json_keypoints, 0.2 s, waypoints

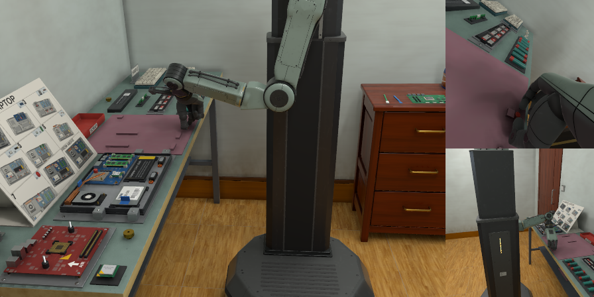R -81 -417 4, -1 0 -100, -98 19 1, 9, tips 22 36 129, 24 76 131, 8 53 90, -13 49 80. Base. Camera 1442 -106 618, -90 -11 -41, -11 99 -4
{"arm": {"points": [-80.6, -417.2, 124.4, -66.9, -419.6, 4.3, -95.9, -414.1, 4.6], "thumb": [22.1, 36.0, 128.5], "index": [24.0, 76.4, 131.0], "middle": [8.3, 52.8, 89.7], "ring": [-13.4, 48.5, 79.6]}, "base": [0.0, 0.0, 0.000]}

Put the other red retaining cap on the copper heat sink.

{"arm": {"points": [-80.7, -417.2, 119.3, -66.8, -419.7, -0.7, -96.0, -414.2, -0.6], "thumb": [22.0, 35.3, 128.5], "middle": [8.3, 52.8, 89.8], "ring": [-13.4, 48.5, 79.1]}}
